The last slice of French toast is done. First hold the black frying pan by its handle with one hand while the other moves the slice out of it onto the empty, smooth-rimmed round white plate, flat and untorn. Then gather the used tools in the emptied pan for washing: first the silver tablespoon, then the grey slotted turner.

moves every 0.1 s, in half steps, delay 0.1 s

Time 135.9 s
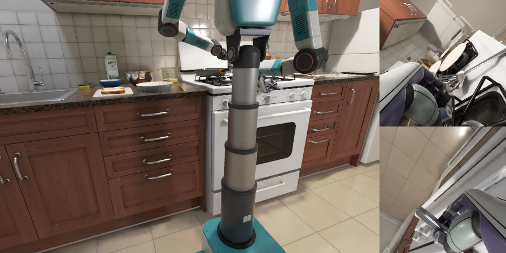C519 R623539541594501535495599510006t516538622i520560622m504558623r488557620l472557607e622503459 L572518580526591533423540450015t516461620i521427623m504435622r488430619l472432608e477458508

Lt501490495l500501500
R500498498 Lt500495498i500502500m500504499r500501500
Lt500496498l501502500
L500496500t500495498i500501500
Rt500515494r500495498 Lt500494498
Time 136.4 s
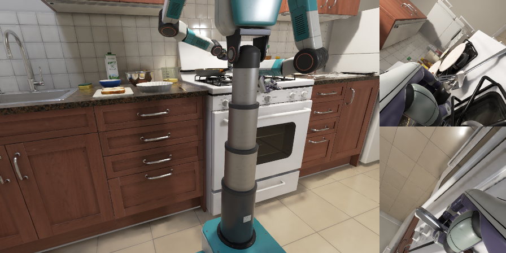C519 R624539541594501535495599510006t516538622i520560622m504558623r488557620l472557607e622503459 L572518580526591533423540450008t516457619i521432622m504437622r488431619l472432608e478458508

Lt500493498i500502500m500504499r500501500l501502500
hold
Lm500505499l501503500
Lt500492497i500502500r500501500l501497500
hold
Lm500505498l501496500
Lt499494498r500501500
L498496496t499494498i500503499m500505498l500496500
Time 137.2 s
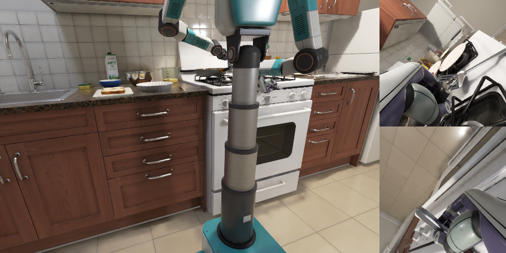C519 R624539541594501535495599510006t515538622i520560622m504558623r487556620l472557607e622503459 L572518580526591533423540450004t516455619i521434622m504439622r488432619l473429608e477457508

hold
Lr500501500
L500498498i500501500
Lr500502500
Rt501521491i500489497m501491496r501495498
Rt504534481i500482494m501487494r501493497
R500496500t505539476i499478492m501485493r502492497
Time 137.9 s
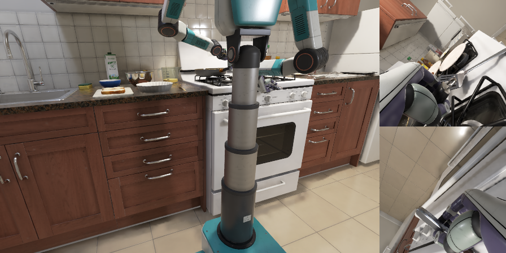C519 R623539541594501535495599510006t516538622i521559622m504558623r487556620l472557607e622503459 L572518580526591533423540450003t515455619i521435622m504439622r488433619l473426608e477458508

Rt505539475 Lr500502499
R502494498l500499500
R502492498t505541473i493481492l501497499 L500496498
R500486500 Lt501494498r500501500
R498476502 L498498500
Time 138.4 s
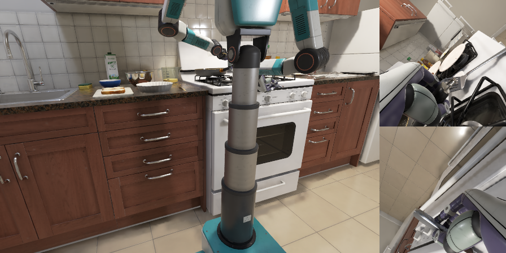C519 R624538541594501535495599510005t516537622i527557622m505557623r488556620l473556607e622503458 L572518580526591533423540450003t515455619i521435622m504440622r488433619l473426608e477458508

R498464502i493480492l501502500
R498454502 Li500502500
R498448502502500500500 Lr500502500
R500448502i494479491r500491496l499502500e492502498
R502450500e484502494
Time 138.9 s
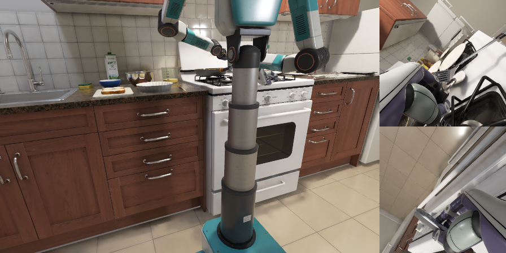C519 R623527542593501536495599510005t516537622i525557622m505557623r488556620l474558607e623503459 L572518580526591533423540450003t515455619i521435622m504440622r487433619l473426608e477458508

R500454500e482504496 Lt501493497r500503499
R498462500t506540474i496478491l500502500e488504500
R498480500 L500498500
R500494500 Lr500502500
Rr501493497l500502500 Lt501494498i500503499m500504499
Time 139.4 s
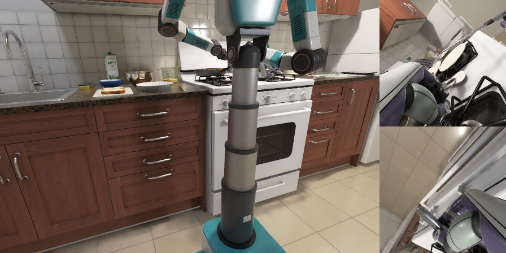C519 R623518542594501535495599510004t517539622i520559622m505557623r487554619l473560607e620504459 L572518580526591533423540450002t515455619i521435622m504440622r487434619l473426608e477458508

hold
R504494504500498498500 Lr500503499
R514478518496492496500 Li499501500
R526462536492486494500e504500520
R534450548488482490500e496502524
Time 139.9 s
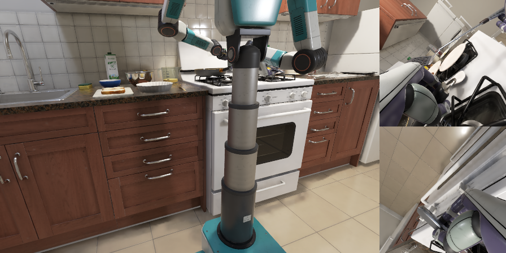C519 R625515545592500539497600508004t517539622i519559622m505557623r487554619l473562607e622504461 L572518580526591533423540450002t516456620i521436622m504440622r487434619l473426608e477458508

R538440554486480488500e496504530 Lt501493497i500502499
R542438558486478488500e514498540
R542438556486478488500t504538475i500476490m500485492r501495498l500501500
R542438556486478488500 Li500501500
R542438558486478488500
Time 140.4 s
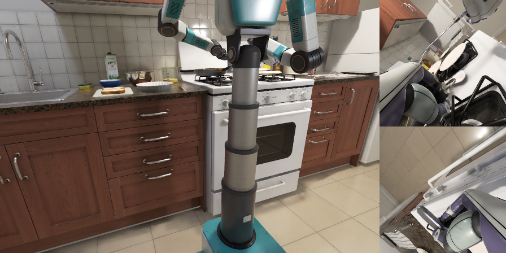C519 R635499561582496557508600495004t517538622i521559622m506557623r487554619l473563607e624503470 L571518580526591533423540450001t516455619i520437621m504440622r487434619l473426608e477458508

R542438560486476488500 Lt500494498
R538438558486476488500
R532440560488476486500
R522444564488476486500
R510448568490476484500 L498498498
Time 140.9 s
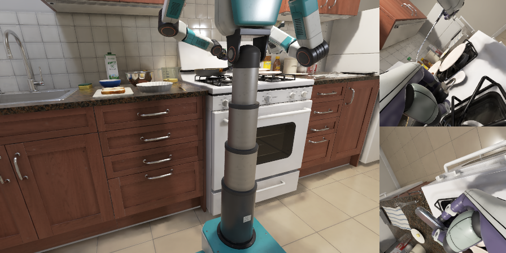C519 R645483579567495574523596485005t517538622i523558622m507557623r488555619l473563607e638496485 L572518580526591533423540450002t516455620i520436622m504440622r487434619l473426608e477457508

R498454568492476482500
R490458566492476482500
R482462566494476482500
R476466568496476482500t503539475m498484492r501492497
R472468568496476480500
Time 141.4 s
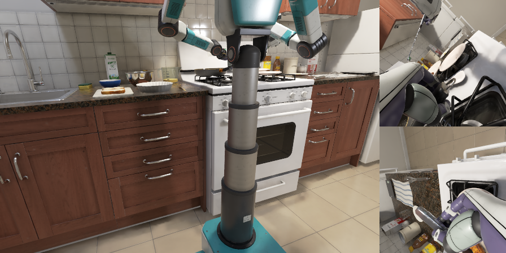C519 R642471598548491587542589485005t517538622i523558622m507557623r488555619l473563607e644487500 L572518580526591533423540450002t516455620i520436622m504440622r487434619l473426608e477458508

R470468568496476480500
R468468568496474480500
R468468568496474482500e508462546
R470468568496476482500e518448548
R469466570496476480500e524436550
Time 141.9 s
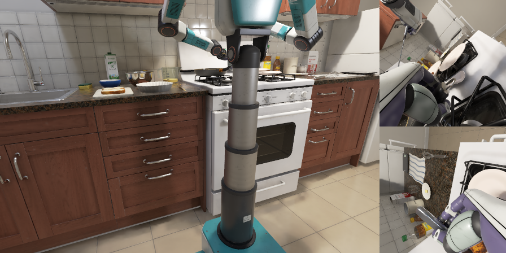C519 R632463618525488596561579494004t517538622i523559622m505557623r488555619l473563607e646479513 L572518580526591533423540450002t516455620i520436622m504440622r487434619l473426608e477458508

R469466570496474480500e520434548
R470468568496474482500e514438544 Lr501502499
R466470564496476480500e506442542 Lt499494498
R462474560496476480500e500446540
R458478556498476480500e494456536 Lr500501500
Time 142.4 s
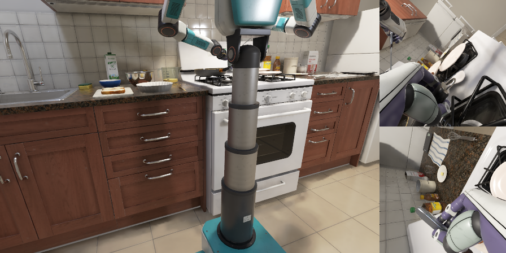C519 R622455636501489599575565506004t517538622i523559622m505557623r488555619l473563607e649462526 L572518580526591533423540450002t515455620i520436622m504440622r488434619l473426608e477458508

R450484548500478478500e486468532
R444490540500478476500e482472530
R436496532502480476500e482474528 Lr500502499
R434500524504482476500e478482526 Lt500494498
R434504514504482476500e478486522
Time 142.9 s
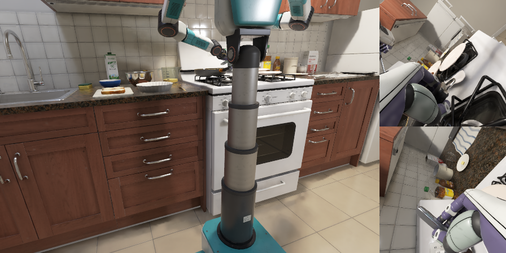C519 R605452648478490597586545524004t517538622i523559622m505557623r488555619l473563607e644452536 L572518580526591533423540450002t515455620i520436622m504440622r488434619l473426608e477458508

R438508510504484480500e478492518 L500496498r500501500
R448508508504488484500 Lm500504499
R460506504504492488500
R482500500t502539476i497476490m500485492 L498496500i500502500
Lt501493497
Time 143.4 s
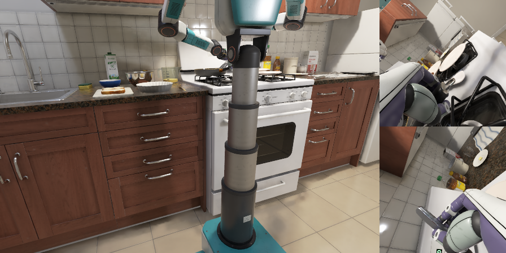C519 R593454650468491594589532533004t517538622i522559622m505557623r488554619l473563607e639452539 L572518580526591533423540450002t515455620i520436622m504441622r488434619l473426608e477458508

hold
L502498498m500504498
R498500496498500498500 Li500503499
R482508494498500496500
R470518494498502496500e482498512
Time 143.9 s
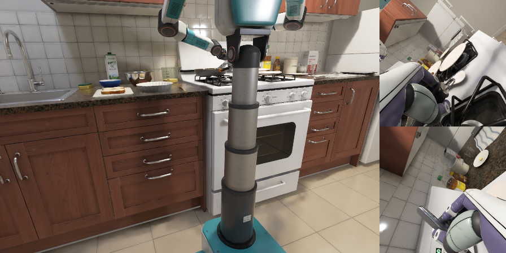C519 R591455650468492594589531533004t517538622i521559622m505556623r488554619l473563607e638452539 L572518580526591533423540450001t515455620i520437622m504441622r488434619l473426608e477458508

R478532496496502500500e486496510 Lt501494498m501504499
R496538500496502506500e494502502 Li500501500
R512540502494500514500
R522538506492500518500
R524538508492500520500
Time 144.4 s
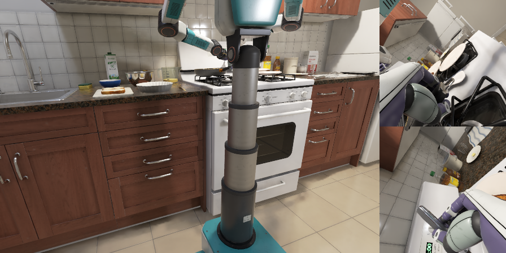C519 R591464650469494595587538531004t517538622i521559622m505556623r488553619l473563607e637453540 L572518580526591533423540450000t515455620i520437622m505442622r488434619l473426608e477458508

R522540506492500520500
R522540506492500522500
R520540506492500522500t501538476
R516542504492500520500
R510542502492500520500
